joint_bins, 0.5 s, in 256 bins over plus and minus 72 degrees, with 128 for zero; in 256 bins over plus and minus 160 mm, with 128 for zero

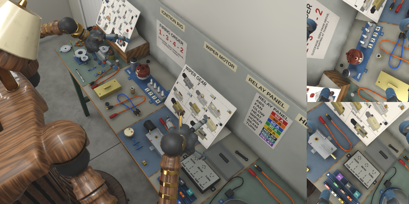R joints 87 59 -63 143 78 -94 130, 534 -347 320, 54 28 -79, 13 -96 -26, 195, tips 0 -110 179, 109 0 179, 0 109 179, -109 0 179. L joints 89 75 -70 147 -103 73 -62, 547 284 358, 63 -34 -70, -48 -88 0, 195, tips 0 110 179, 110 0 179, 0 -110 179, -110 0 179. Torso joints 374. Base. Camera 76 -760 1338, 35 51 -78, 81 -58 -1

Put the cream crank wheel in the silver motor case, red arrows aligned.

123 140 119 123 113 120 129 217 128 141 128 112 128 128 128 112 128 144 128 128 107 148 126 123 137 146 154 216 128 115 128 112 128 128 128 144 128 144 128 128 128 128 128 128
